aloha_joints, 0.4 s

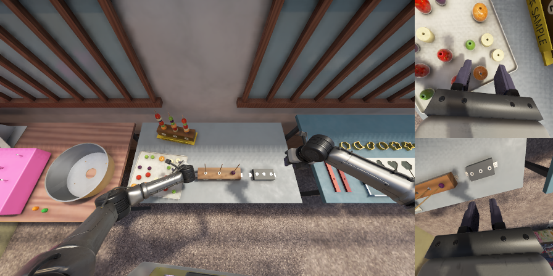R joints 69 66 -94 111 73 -72 48, 436 -355 318, 0 0 -100, 0 -100 0, 24. L joints 22 25 -70 82 -3 -89 -59, 415 213 75, 34 53 -78, 84 -55 -1, 47. Torso joints 552. Base. Head 6 64. Camera 221 6 940, 43 4 -90, 10 -99 0
[0.388, 0.429, -1.228, 1.435, -0.061, -1.545, -1.030, 0.50, 1.206, 1.147, -1.646, 1.935, 1.273, -1.249, 0.842, 0.26, 0.552, 0.000, 0.000, 0.000, 0.101, 1.122]

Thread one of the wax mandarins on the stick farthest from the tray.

[0.388, 0.423, -1.229, 1.419, -0.063, -1.534, -1.026, 0.50, 1.206, 1.147, -1.646, 1.934, 1.274, -1.249, 0.841, 0.26, 0.552, 0.000, 0.000, 0.000, 0.102, 1.122]
